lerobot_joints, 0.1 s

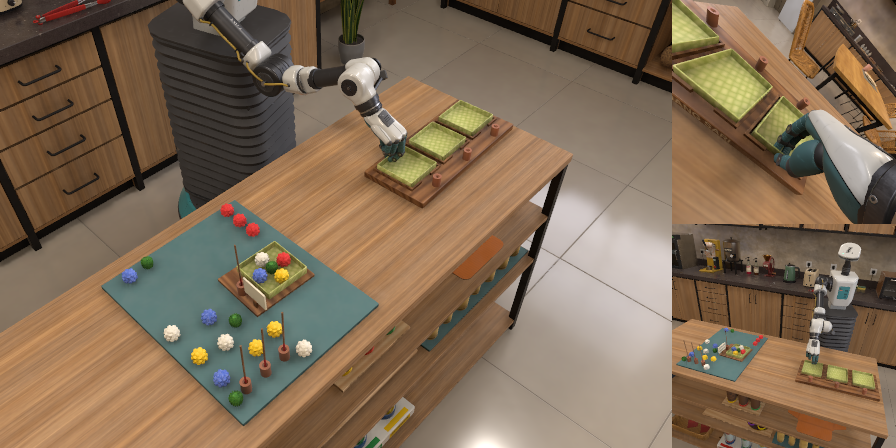R joints 53 3 68 -1 -77 5, 694 -267 40, 0 0 -100, 99 -11 0, 0, tips 15 39 124, 24 54 125, 7 51 125, -10 43 56, -22 42 51. Torso joints 256. Base. Camera 1174 -1495 1095, -33 63 -71, 89 46 0
{"j1.pos": 53.0, "j2.pos": 3.0, "j3.pos": 67.8, "j4.pos": -1.2, "j5.pos": -77.4, "j6.pos": 5.0, "grip.pos": 0, "thumb_x.pos": 15.2, "thumb_y.pos": 38.7, "thumb_z.pos": 124.3, "index_x.pos": 23.5, "index_y.pos": 53.6, "index_z.pos": 125.2, "middle_x.pos": 6.7, "middle_y.pos": 51.3, "middle_z.pos": 125.1, "ring_x.pos": -10.0, "ring_y.pos": 43.0, "ring_z.pos": 55.6, "little_x.pos": -21.9, "little_y.pos": 41.7, "little_z.pos": 51.1, "t1.pos": 255.8, "forward.pos": 0.0, "left.pos": 0.0, "turn_left.pos": 0.0}

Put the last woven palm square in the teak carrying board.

{"j1.pos": 52.9, "j2.pos": 3.0, "j3.pos": 67.8, "j4.pos": -1.1, "j5.pos": -77.3, "j6.pos": 5.0, "grip.pos": 0, "thumb_x.pos": 15.2, "thumb_y.pos": 39.6, "thumb_z.pos": 123.9, "index_x.pos": 23.5, "index_y.pos": 53.6, "index_z.pos": 125.1, "middle_x.pos": 6.7, "middle_y.pos": 50.7, "middle_z.pos": 124.6, "ring_x.pos": -10.2, "ring_y.pos": 42.4, "ring_z.pos": 55.8, "little_x.pos": -21.5, "little_y.pos": 41.7, "little_z.pos": 51.2, "t1.pos": 255.8, "forward.pos": 0.0, "left.pos": -0.1, "turn_left.pos": 0.0}
